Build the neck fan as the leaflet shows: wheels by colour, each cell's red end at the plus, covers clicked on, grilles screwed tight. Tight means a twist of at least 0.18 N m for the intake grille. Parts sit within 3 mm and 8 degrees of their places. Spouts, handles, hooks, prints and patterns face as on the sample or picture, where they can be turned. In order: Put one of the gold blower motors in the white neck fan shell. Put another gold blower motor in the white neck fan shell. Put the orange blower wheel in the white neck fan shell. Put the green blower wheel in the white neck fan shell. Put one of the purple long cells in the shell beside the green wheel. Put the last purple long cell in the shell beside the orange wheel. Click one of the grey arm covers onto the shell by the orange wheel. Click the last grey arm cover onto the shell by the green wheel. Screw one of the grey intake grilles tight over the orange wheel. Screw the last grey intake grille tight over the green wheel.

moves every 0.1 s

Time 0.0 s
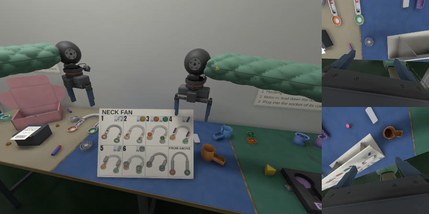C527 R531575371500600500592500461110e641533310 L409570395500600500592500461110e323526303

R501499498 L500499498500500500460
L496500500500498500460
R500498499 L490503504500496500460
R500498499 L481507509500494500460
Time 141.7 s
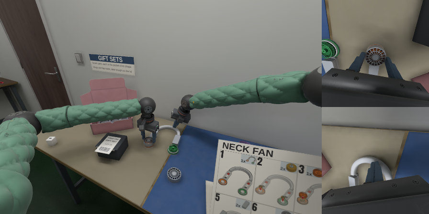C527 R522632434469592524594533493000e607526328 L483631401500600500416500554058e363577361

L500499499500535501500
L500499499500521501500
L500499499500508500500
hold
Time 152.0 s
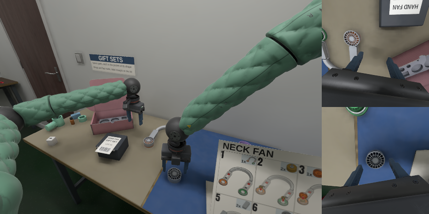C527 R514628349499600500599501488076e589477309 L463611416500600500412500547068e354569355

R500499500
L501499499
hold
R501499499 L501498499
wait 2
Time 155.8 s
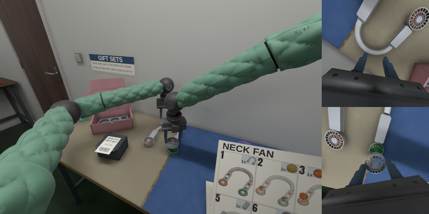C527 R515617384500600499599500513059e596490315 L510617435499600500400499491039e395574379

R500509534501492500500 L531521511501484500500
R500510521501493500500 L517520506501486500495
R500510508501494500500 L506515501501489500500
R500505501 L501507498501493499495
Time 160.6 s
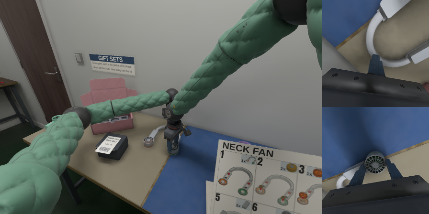C527 R516631388500600500435500424058e561480316 L517633437500600500404500471000e404582382

R501500498500549500500e499508506
R501500498500550500500e501509507
R500500498500550500500e502509507
R500500498500551500500e502509507
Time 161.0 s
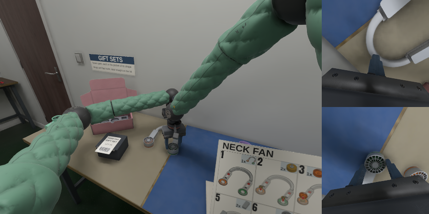C527 R516631388500600500401500487058e561480316 L517633437500600500404500471000e404582382

R500500498500550500500e501509506
R500500498500550500500e501509506
R500500497500550500500e502509506
R500500497500551500500e502509506
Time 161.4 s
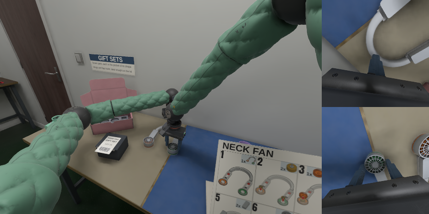C527 R516631388501600500418500557058e561480316 L517633437500600500404500471000e404582381

R500500497500551500500e499508506
R500500498500550501500e498507506
R500500498500550501500e499508506
R500500498500547500500e504510506
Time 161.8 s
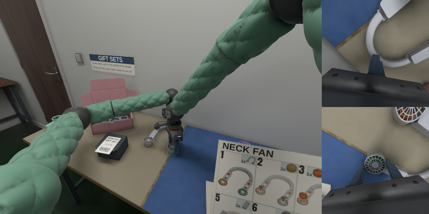C527 R516631387501600500476500597058e559480316 L517633437500600500404500471000e404582381

R500499498500541500500e510512508
R500499498500533501500e513512509
R500499498500518501500e509511508
hold
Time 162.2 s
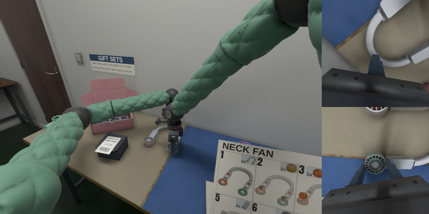C527 R516632387500600500514500599058e562481316 L517633437500600500404500471000e404582381

R500499498500501500500
hold
R500499498500500500510
R500499498500500500509
hold
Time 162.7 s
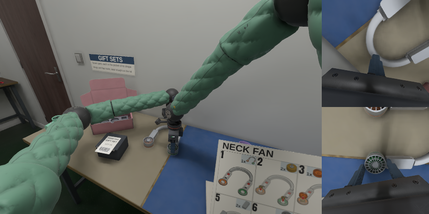C527 R516632387500600500515500599068e562481316 L517633437500600500404500471000e404582381

hold
R500498499500497500500e509511507
R500498499500486500500e528518511
R501498499500475500500e548529514
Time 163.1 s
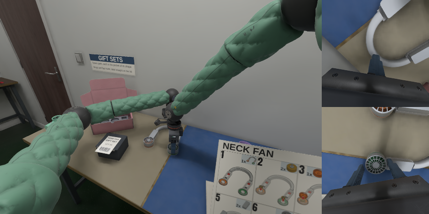C527 R516632387501600500501500600067e567483317 L517633437500600500404500471000e404582382

R502498499500465500500e561540516
R501498499500460500500e553539514
R501498500501458501500
R499499499500457501500
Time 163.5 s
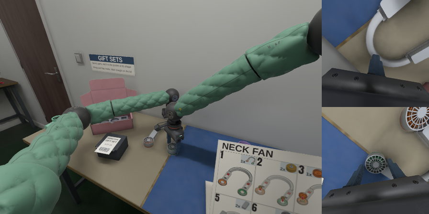C527 R516631387500600500445500583067e587494321 L517633437500600500404500471000e403582381

R499499498500457500500
R500499499500459500500
R501499499500464500500
R501499499500474500500
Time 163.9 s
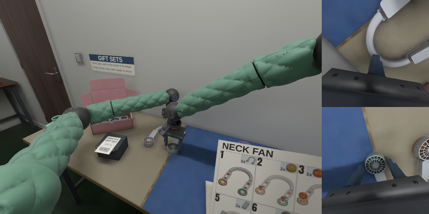C527 R516632387500600500409500541067e596502322 L517633437500600500404500471000e403582381

R500498499501486500500
hold
R500499498500499500500
R501499499500500500495
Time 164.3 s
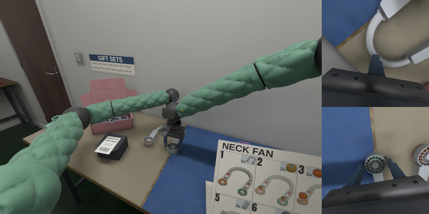C527 R516631387500600500406500534067e598503322 L517633437500600500404500471000e403582381

hold
hold
R500499498500500500495
hold
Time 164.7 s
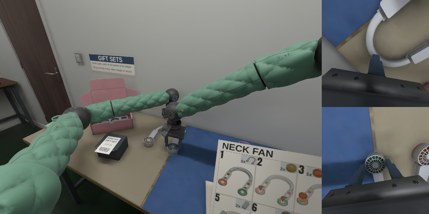C527 R516631387500600500406500534059e598503322 L517633437500600500404500471000e403582381

R500499499500500500495
hold
R500499499500500500495
R500499499500504500500
R500499499500515500500
R500499498500528500500e486495502
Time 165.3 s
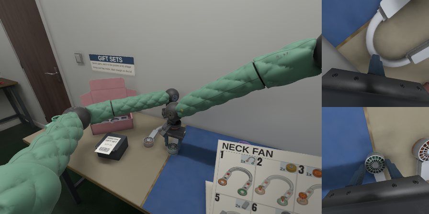C527 R516631387500600500412500548059e596502322 L516633437500600500404500471000e403582381

R500499498500538500500
R500499498500545500500
R500500498500547500500
R501500498500547500500
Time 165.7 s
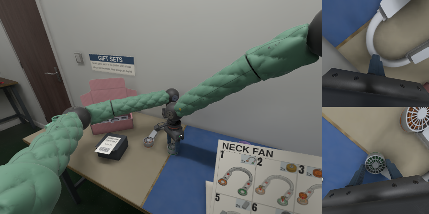C527 R516631387500600500460500592059e588495321 L517633437500600500404500471000e403582381

R501500498500549500500
R501500498500544500500
R501500498500534500500
R501500498500520500500
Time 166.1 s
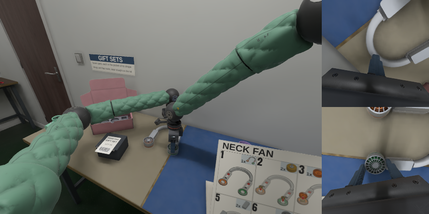C527 R516632388500600500513500599059e578488319 L517633437500600500404500471000e404582381

R502499498500510500500
hold
R501499498500501500504
hold
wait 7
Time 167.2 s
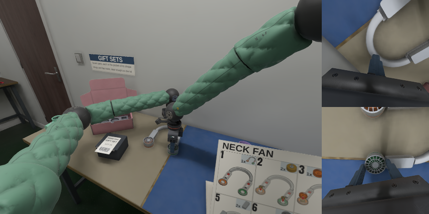C527 R516632387500600501519499598058e576487319 L517633437500600500404500471000e404582381

R501499498500500500510
R501499498500500500509
hold
hold
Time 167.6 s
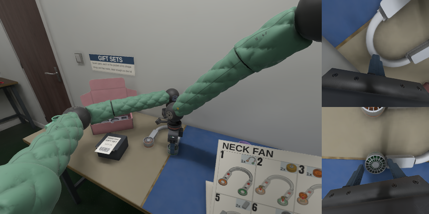C527 R516632387500600500519500598068e576487319 L517633437500600500404500471000e404582381

R500498499500497500500
R500498499500489500500
R500498499500481500500
R501499499500479500500e526525510
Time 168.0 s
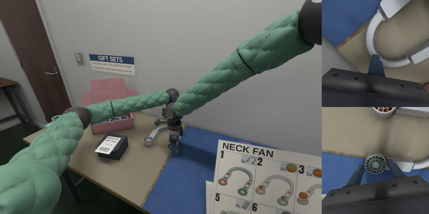C527 R516632387500600500500500600067e579488319 L517633437500600500404500471000e404582381

R501498499500481500500e527526510
R501499499500489500500
R500498499
hold
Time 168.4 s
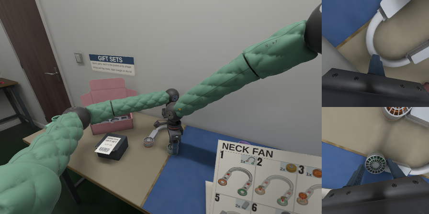C527 R516632387500600500486500599067e585493321 L517633437500600500404500471000e403582381

R500498499500500500495
hold
R501499499500500500495
hold
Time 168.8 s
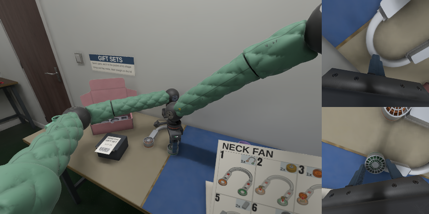C527 R516632387500600500486500599059e585493321 L517633437500600500404500471000e403582381

R501499498500500500495
hold
R501499498500502500495
R500500498500507500504
R501500498500512500500
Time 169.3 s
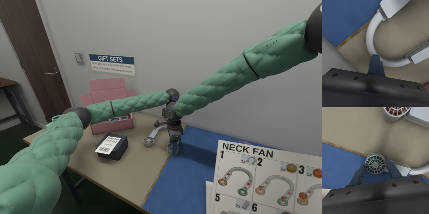C527 R516632387500600500487500599058e585493320 L517633437500600500404500471000e403582381

R501500498500513500500
R501500498500510500504
R500500498500506500500
hold
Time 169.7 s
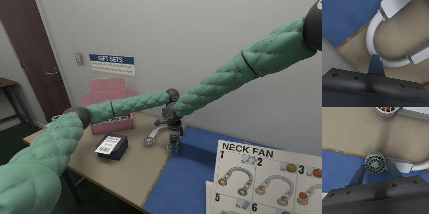C527 R516632387500600500500500600059e583491320 L517633437500600500404500471000e404582381

hold
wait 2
R500500498500503500492
R500500498500504500500
R501500498500506500500
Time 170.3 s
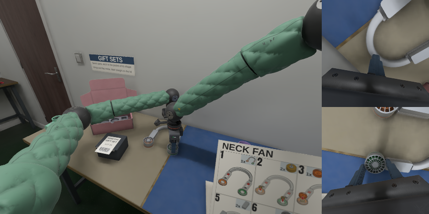C527 R516632387500600500502500600059e583491320 L517633437500600500404500471000e404582381

R501500498500508500500
R501500498500509500500
R500499498500509500500
hold
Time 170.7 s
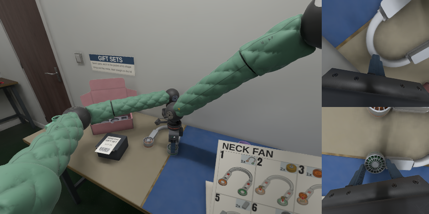C527 R516632387500600500512500599059e581490320 L517633437500600500404500471000e404582381

hold
R501499498
hold
R501499498500502500510
hold
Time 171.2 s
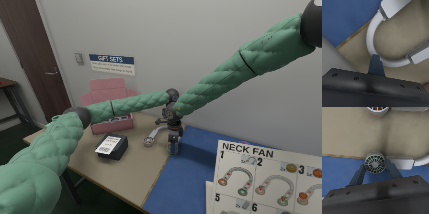C527 R516632387500600500514500599068e581490320 L517633437500600500404500471000e404582381

hold
hold
R500499499
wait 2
R500493499 L500498499
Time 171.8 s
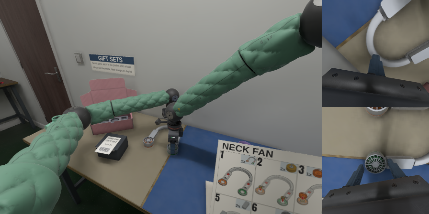C527 R516632387500600500515500599069e581490320 L517633437500600500404500471000e404582381

R500486499500500500512 L500491499
R501476499 L500479499
R501468498 L500468498501500500540e505487504
R500462497 L500461497501500500540
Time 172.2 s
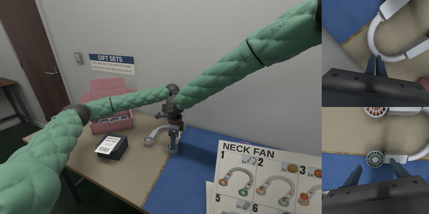C527 R516621386500600500514500599081e582484315 L516624437500600500404500471017e403579381

R500459498 L501457498500500500540
R501462499 L501461499500500500540
R500469499 L501469499500500501534
R500478499 L500479499
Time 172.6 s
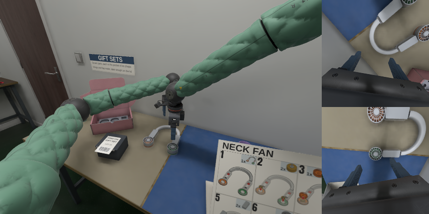C527 R516607387500600500515500599081e585477310 L517609437499600500404500471080e404572383

R501485500 L501485499
R500492499 L501491499
hold
hold
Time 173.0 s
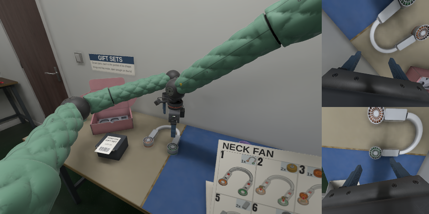C527 R516604387500600500515500599081e586476308 L517607437499600500404499471080e405571383

hold
hold
R501498499
hold
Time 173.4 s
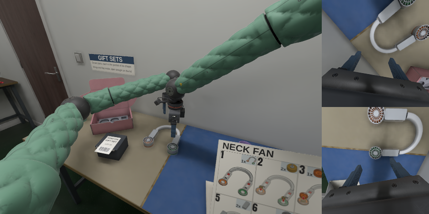C527 R516604387500600500515500599081e586476308 L517607437499600500404499471080e405571383

hold
hold
hold
hold
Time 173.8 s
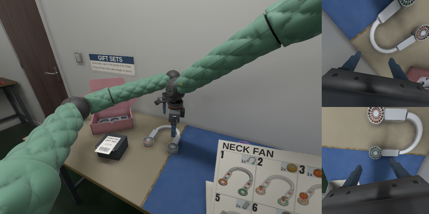C527 R516604387500600500515500599081e586476308 L517607437499600500404499471080e405571383

done
